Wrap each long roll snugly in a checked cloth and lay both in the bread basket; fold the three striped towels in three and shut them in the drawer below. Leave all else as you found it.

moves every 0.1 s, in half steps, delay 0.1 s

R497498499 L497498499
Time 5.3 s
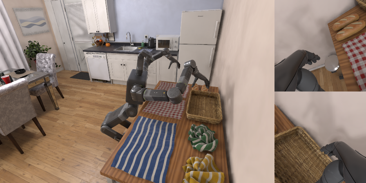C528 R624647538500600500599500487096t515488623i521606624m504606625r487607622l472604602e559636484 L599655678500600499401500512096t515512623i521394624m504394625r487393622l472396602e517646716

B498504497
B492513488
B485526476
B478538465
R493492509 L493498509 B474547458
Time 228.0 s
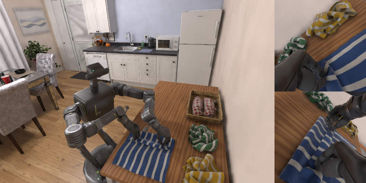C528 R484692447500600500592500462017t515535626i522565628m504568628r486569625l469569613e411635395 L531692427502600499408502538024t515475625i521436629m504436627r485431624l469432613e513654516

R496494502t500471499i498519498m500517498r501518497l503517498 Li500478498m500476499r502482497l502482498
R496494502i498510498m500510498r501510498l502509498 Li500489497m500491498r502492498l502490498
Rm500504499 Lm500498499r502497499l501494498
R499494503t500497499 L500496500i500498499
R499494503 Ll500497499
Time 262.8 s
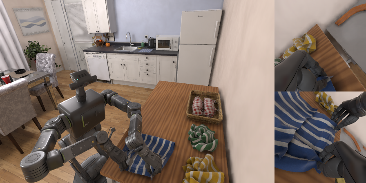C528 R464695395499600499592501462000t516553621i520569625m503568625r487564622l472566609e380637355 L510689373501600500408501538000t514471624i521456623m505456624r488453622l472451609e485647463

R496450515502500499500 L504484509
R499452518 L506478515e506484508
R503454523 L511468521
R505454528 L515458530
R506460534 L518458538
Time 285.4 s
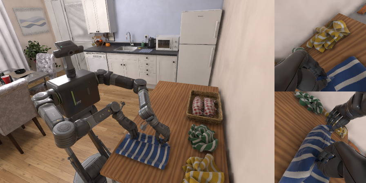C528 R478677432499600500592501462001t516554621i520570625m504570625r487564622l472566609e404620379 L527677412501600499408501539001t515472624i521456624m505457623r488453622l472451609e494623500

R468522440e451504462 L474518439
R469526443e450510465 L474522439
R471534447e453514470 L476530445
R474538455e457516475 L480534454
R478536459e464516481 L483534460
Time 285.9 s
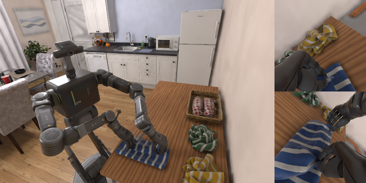C528 R472683418499600500592501462001t516554621i520570625m504570625r487564622l472566609e393622371 L521684397501600500408501539001t515472624i521456624m505457623r488453622l472451609e486627485

R481534471e472514486 L487530469
R486528478 L491522478
R491516489 L497512488
hold
hold
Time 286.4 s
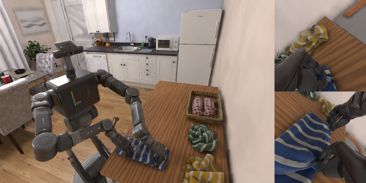C528 R469690412499600500592501462001t516554621i520570625m504570625r487564622l472566609e389624369 L518690391501600499408501539000t515472624i521456624m505457623r488453622l472451609e481629479

hold
L502496504
R495502504 L502498504
R495510504 L502506504
R496520506 L502516504
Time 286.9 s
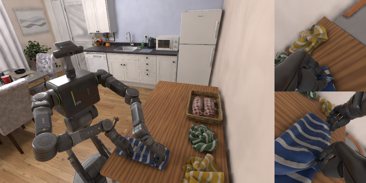C528 R469690412499600500592501462001t516554621i520570625m504570625r487564622l472566609e389625369 L518691391501600499408502539001t515472624i521456624m505457623r488453622l472451609e481630479

R497526508 L502522504
R499524507 L503520503
R498516505 L503510501
hold
hold
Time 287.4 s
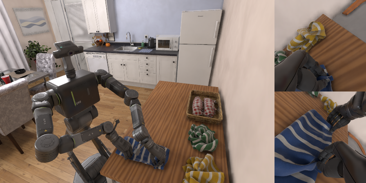C528 R470695412499600500592501462001t516554621i520570625m504570625r487564622l472566609e389627370 L518695391501600499408501539001t515472624i521456624m505457623r488453622l472451609e480632478

hold
R493500505t500505497i500492498r500501500l500501500 L503498503t502483496i498506498m500501500r500499500l500499500
R490500507t499491502i500500499m500502499r500508501l500507501 L505498502t501492498i500494502m499490503r499491501l498491502
R488500507t498466505i500513500m500513500r500520501l499518501 L507498501t500507500i501473504m499477503r498474502l497475502
R488502507t499458504i500520500m500519500r500524500l498524499 L506496499t500516500i501465502m499463501r498466500l500467500
R492500506t500459501i500519500m500518500l500518497 L504496498t500520500i500469499m500470500r500473499
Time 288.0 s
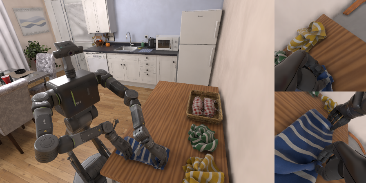C528 R468695413499600500592501462039t515527626i521581626m504581625r487582623l471584610e389628369 L519695391502600499408502539027t515477624i522434628m504435626r486431624l470429611e479632478

R492498506t500476499m500510500r500510498l502508498 L504496498t500513500m500483499r502487498
R493496505i500503500l502503499 L504498500t500505500m500494500r502495499l501495499
R493498503 L504498500m500498500
R493498503 L503498501r500499500
R492498506 L503496501
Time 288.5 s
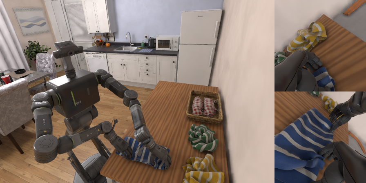C528 R466695414499600500592501462073t515503625i521591625m504591625r487592621l473593608e388628369 L521695390502600499408502539058t515490624i521417625m504417626r488416622l472415609e478632477

R492498506 L504496500
R492498506 L504496498
R493498503 L504498498
R493498503 L504498500
R492498506 L505498502
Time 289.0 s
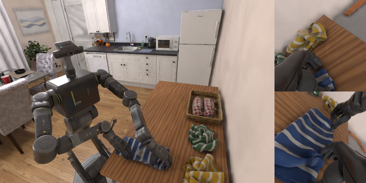C528 R465695414499600500592501462073t515503625i521591625m504591625r487592621l473593608e387628369 L522695389501600499408502539058t515490624i521417625m504417626r488416622l472415609e477631475

R492498506 L503498501
R492498506 L504496500
R493498505 L504496500
R492498506 L504496500
R492498506 L504498500
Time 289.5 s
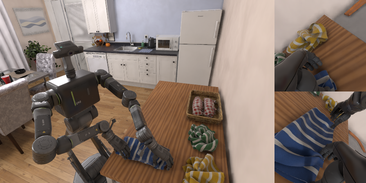C528 R463695415499600500592501462073t515503625i521591625m504591625r487592621l473593608e386629369 L523695389501600499408502539058t515490624i521417625m504417626r488416622l472415609e476631474

R492498506 L504498500
R493498505i501499500e499494498 L503498501
Lt500499500
hold
L499498503
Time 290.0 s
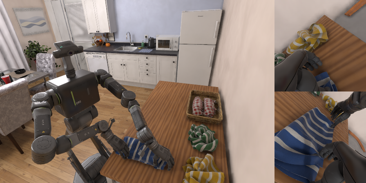C528 R462695416499600500592501462073t515503625i522591625m504591625r487592621l473593608e386628368 L524695389501600499408502539058t515490624i521417625m504417626r488416622l472415609e475631473

Lt500498500
hold
R497488503 L501486502
R497470503 L501468502
R497448503i499498500 L503448503t500498500
R497432503i499500500 L502432504t500499500
R499424509e507456495 L503424512t500501500e529460516
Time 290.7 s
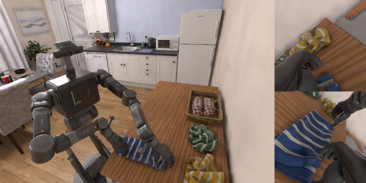C528 R461687416499600500592501462073t515503625i521590625m504591625r487592621l473593608e386624367 L525687389502600499408502539056t515488624i521417625m504417626r488416622l472415609e478627474

R505422517i500501500e514454498 L504422520t500501500
R511426526e524456505 L511428530
R514436533 L511436537
R515446535 L512446538
R515458530 L510456535
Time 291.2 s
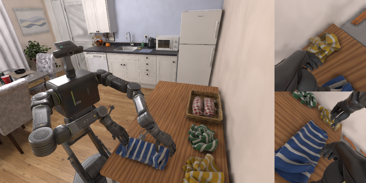C528 R464670422499600500592501462073t515503625i521591625m504591625r487592621l473593608e392614369 L527670395502600499408502539057t515489624i521417625m504417626r488416622l472415609e487619484

R509472520 L507470525
R504486509
R499494503
hold
R498498501
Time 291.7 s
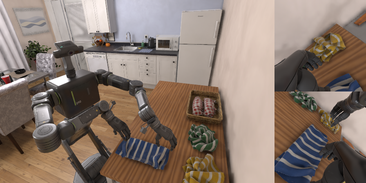C528 R465666424499600500592501462073t515503625i521591625m504591625r487592621l473593608e394613370 L528666398501600499408502539057t515489624i521417625m504417626r488416622l472415609e489617487

hold
hold
B503501505
B510504518
B519508536
B527512551
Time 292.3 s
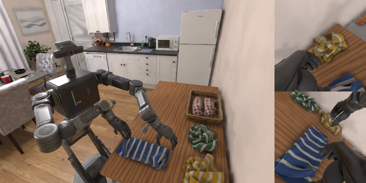C528 R469666426500600500594501465073t515503625i521591625m504591625r487592621l473593608e405613370 L533666402502600499407502535057t515489624i521417625m504417626r488416622l472415609e493617491

B532514560
B533514561
B529512553
B521509539
B510505521
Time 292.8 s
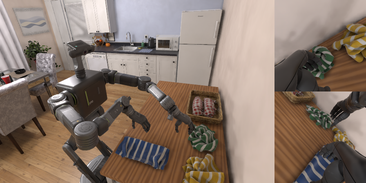C528 R499667442498600500599502485073t515503625i521591625m504591625r487592621l473593608e444613374 L566668432501600500401501515057t515489624i521417625m504417626r488416622l472415609e507617510

hold
hold
hold
hold
hold
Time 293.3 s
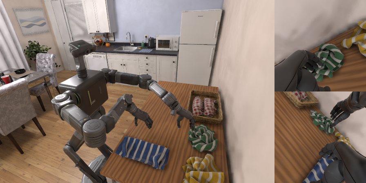C528 R499666445499600500599501487073t515503625i521591625m504591625r487592621l473593608e446613374 L567666436502600500401502513057t515489624i521417625m504417626r488416622l472415609e507617511

hold
hold
hold
hold
hold
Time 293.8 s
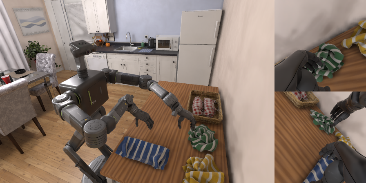C528 R500666445499600500599501487073t515503625i521591625m504591625r487592621l473593608e446613374 L568666436502600500401502513057t515489624i521417625m504417626r488416622l472415609e507617511

R501498497r500499500 L498498501
R511500476498502496500t500505500i500494500m500494500r500494500l500494501 L491496499499504498500
R524502449499506492500t500511500i500490500m500489500l500490501 L483492501498508496500
R535504420497508488500i500495500m500498500r500495500l500496501 L476490499498514494500
R545504402496510486500t500499500m500499500l500499500 L471488497498518494500
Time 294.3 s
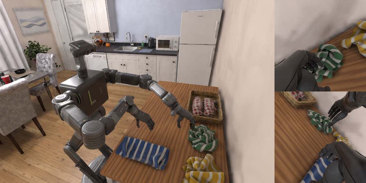C528 R504667438502600499599498485059t515509625i521584625m504583626r487586621l473585609e441614370 L566666436503600499401503517057t515489624i521417625m504417626r488416622l472415609e508618515

R550504394496510486500t500501500i500497500m500497500r500495500l500498500e453504461 L469488498498518494500
R551504391496512486500t501510499i500494500m500495499e458502468 L470488500498518494500
R552504393496512484500t502528495i500486498m500492498e462502473 L470488500498518494500
R550504394496512484500t500501500i500499500m500499500 L470488500498518494500
R552504393496510484500t499492501 L467488499498518494500
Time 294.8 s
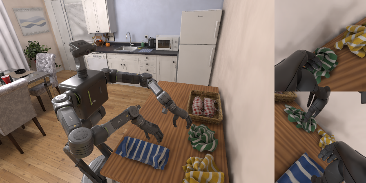C528 R517668411514599495596485476034t516527623i521574625m504578624r487581621l473583609e431615362 L559663435508600496406509532057t515489624i521417625m504417626r488416622l472415609e509618522

R550504394496510484500 L468488501498518494500
R550502394496512484500 L470488500498518494500
R551504396496512484500i500501500e489508494 L470488500498518494500
R550502403496510484500e497506499 L471488499498516494500
R543502412496510486500e501510502 L474490500498514494500
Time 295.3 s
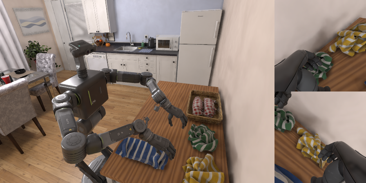C528 R531670384525596490591473468051t515514625i521580625m504580625r487581621l473583609e427617359 L552661434513599493412514546057t515489624i521417625m504417626r488416622l472415609e509618528

R533502429497508488500e503510503 L478490500498512496500
R526502448498506490500 L484494503499510498500
R514498472 L490496502
R505496491
L499496503500500500500
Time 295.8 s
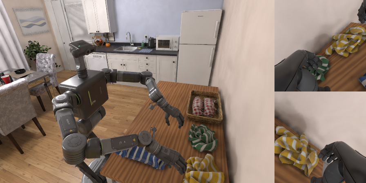C528 R538671370532594487587466464051t515514625i521580625m504580625r487581621l473583609e427619360 L548659434514599491417517552057t515489624i521417625m504417626r488416622l472415609e510618531

L499498503
hold
hold
hold
L498498501
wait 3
R503504512500502500500t500506500i500494500m500494500r500494500l500495500 L496498506500502500500
R507512521500506500500t500511500i500489500m500489500r500489500l500489500 L492498512
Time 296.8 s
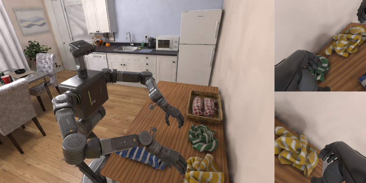C528 R538671371532594487587466464049t515515625i521579625m504579625r487580621l473582609e428619360 L548659434514599491417517553057t515489624i521417625m504417626r488416622l472415609e510618531

R510522535501508502500t500504500i500495500m500495500r500494500l500494500 L489498520500504500500
R514524542501510502500t501512498i500495499m500497499r500494500l500494500 L487498525500504500500
R514528544499510503500t500501500i500498500m500498500r500499500l500499500 L485498526500506500500
R516528543499510503500t500503500i500496500m500495500r500496500l500496500 L485498526500506500500e499496529
R514528542501510502500 L486498523500506500500e499494529
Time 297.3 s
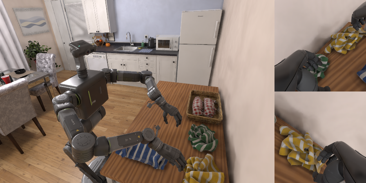C528 R542678380529595485584468457031t515524624i521570625m504570625r487571621l472572609e435624366 L545660439514599490419517556057t515489624i521417625m504417626r488416622l472415609e510618537

R514528542501510502500t501515496i500493498m500497499 L486498523500504500500
R512526538501510502500t500501500i500499500m500499500 L485498522500504500500
R513524536500508500500t501507499i500496500m500498500 L487498521500504500500
R510518528500508500500t499493502i500503501m500500501 L489498515500504500500
R508512523500506500500 L492498512500504500500
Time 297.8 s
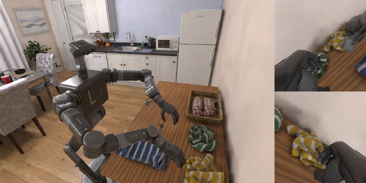C528 R545685389527595484581469450020t515531624i521565625m504567625r487569621l472570609e442629374 L542660444514599490421517559057t515489624i521417625m504417626r488416622l472415609e509618543

R502506514e512498512
Rt500498500e507496506
hold
hold
hold
hold
